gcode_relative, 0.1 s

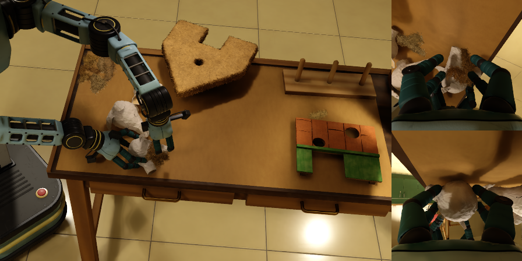R 558 280 37, 38 72 -59, -89 46 0, 53, tips 19 -34 131, 19 35 131, -19 44 131, -19 -42 131. L 598 338 87, -12 18 -98, 90 -39 -18, 47, tips 18 32 131, 19 -31 131, -19 -30 131, -19 31 131. Camera 1375 -338 1342, -45 47 -76, 67 74 7

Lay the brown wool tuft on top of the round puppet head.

T1 G91 G1 X0.0 Y0.0 Z0.0 A0.0 B0.0 C0.0 S37.1
T2 G91 G1 X0.2 Y0.1 Z-0.4 A0.2 B0.0 C0.3 S50.4
